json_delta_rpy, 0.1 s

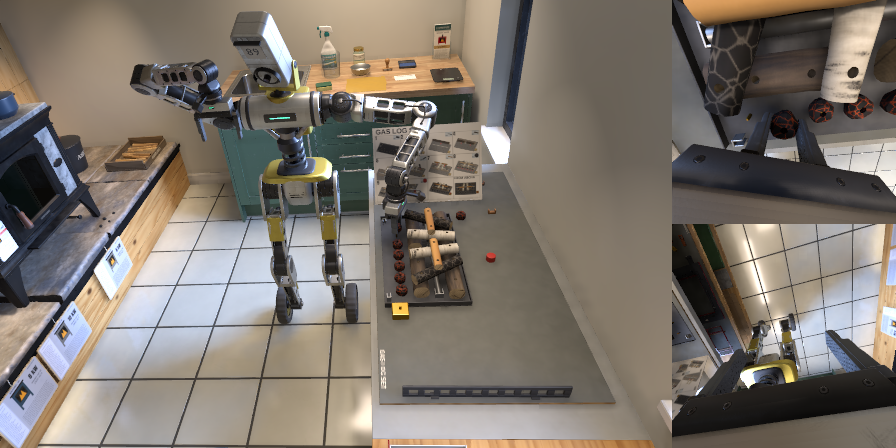R 304 -157 431, 0 0 -100, 0 -100 0, 110. L 340 403 61, 0 0 -100, 94 -33 -1, 34. Base. Camera 1615 348 1037, -80 -10 -60, -6 99 -9

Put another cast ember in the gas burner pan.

{"left": {"grip": 0.22}}
